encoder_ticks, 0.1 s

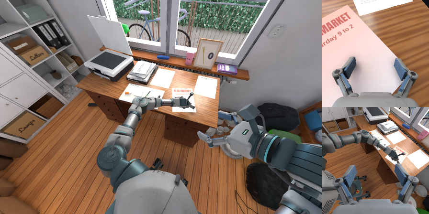R joints 97 27 -33 127 -82 88 25, 322 -5 480, 26 78 -57, 96 -24 12, 96. L joints 78 31 -92 72 46 -42 -128, 726 168 9, 67 -11 -74, -15 -99 1, 96. Torso joints 291. Base. Camera 96 32 813, 46 34 -82, 59 -81 -1
3146,2350,1675,3492,1111,3053,2329,96,2939,2398,996,2864,2574,1566,596,96,291,0,0,2048

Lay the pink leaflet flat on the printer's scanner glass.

3149,2346,1671,3488,1108,3053,2330,96,2936,2400,997,2860,2583,1574,592,96,291,0,0,2048
